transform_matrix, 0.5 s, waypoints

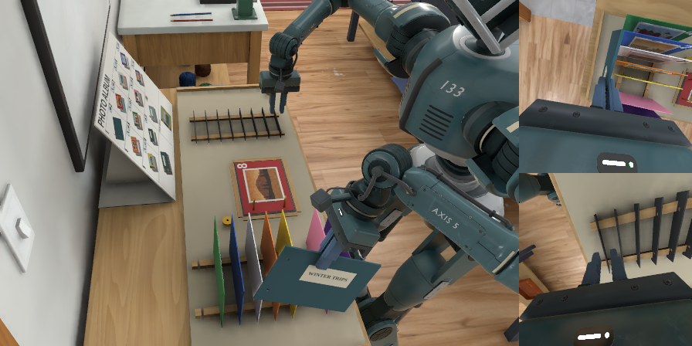R 331 -367 72, 0 0 -100, 100 -8 0, 18. L 447 283 235, 39 9 -92, -9 -99 -14, 3. Base. Camera 698 691 884, -21 -69 -70, -97 25 5
right matrix: 0.082 0.997 0.002 0.331 0.997 -0.082 -0.001 -0.367 -0.001 0.002 -1.000 0.072; gripper: 0.018
left matrix: 0.918 -0.089 0.385 0.447 -0.134 -0.987 0.092 0.283 0.372 -0.136 -0.918 0.235; gripper: 0.003
base: 0.000 0.000 0.000

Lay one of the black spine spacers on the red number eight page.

right matrix: 0.084 0.996 0.001 0.326 0.996 -0.084 0.000 -0.368 0.000 0.001 -1.000 0.035
left matrix: 0.918 -0.089 0.386 0.447 -0.134 -0.987 0.092 0.283 0.372 -0.136 -0.918 0.235; gripper: 0.000
